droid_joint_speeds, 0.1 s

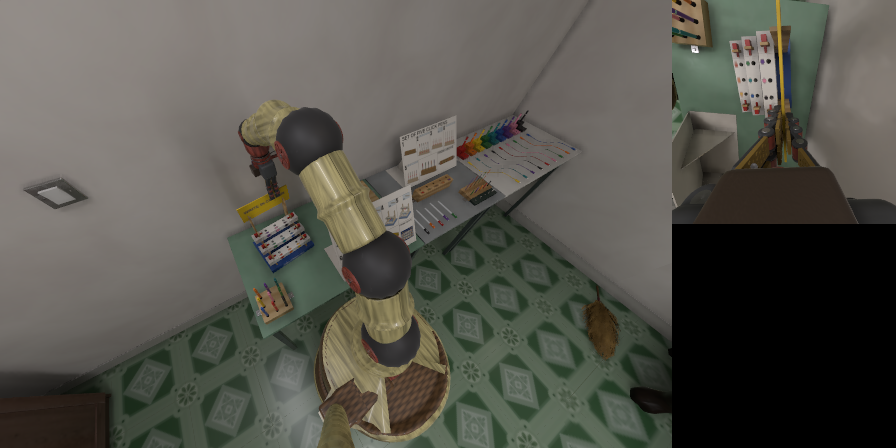R joints 0 25 24 73 0 59 -93, 698 -4 282, -1 0 -100, 100 5 -1, 2. Torso joints 249. Camera 38 150 969, 46 -33 -82, -58 -82 0

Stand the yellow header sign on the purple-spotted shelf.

[-0.01, 0.01, 0.00, -0.01, 0.00, 0.01, 0.01, 1.00, 0.000]
